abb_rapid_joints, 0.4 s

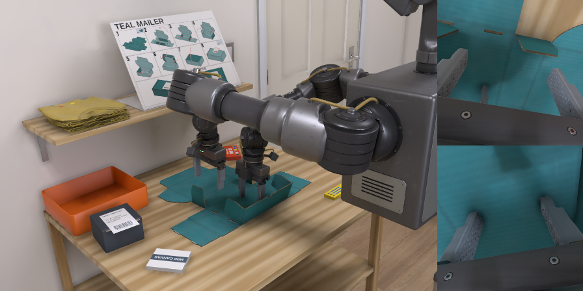R joints 86 -9 -113 56 -62 12 64, 571 36 16, -1 12 -99, -100 -8 0, 70. L joints 99 16 -113 77 -68 8 66, 622 167 113, 10 -2 -99, 99 7 10, 96. Torso joints 730. Camera -368 898 714, 73 -57 -37, -63 -77 -6
T_ROB_R: MoveAbsJ [86.0,-8.8,-113.5,56.3,-62.4,12.1,64.3], vmax, fine, tool0;
T_ROB_R: g_MoveTo 70.1;
T_ROB_L: MoveAbsJ [98.7,16.2,-112.9,77.0,-67.9,8.3,66.0], vmax, fine, tool0;
T_ROB_L: g_MoveTo 95.9;
Set_torso [729.7];

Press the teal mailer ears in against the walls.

T_ROB_R: MoveAbsJ [85.1,-9.2,-114.0,55.0,-61.7,12.3,63.6], vmax, fine, tool0;
T_ROB_L: MoveAbsJ [95.7,11.3,-116.6,61.3,-65.2,10.6,56.8], vmax, fine, tool0;
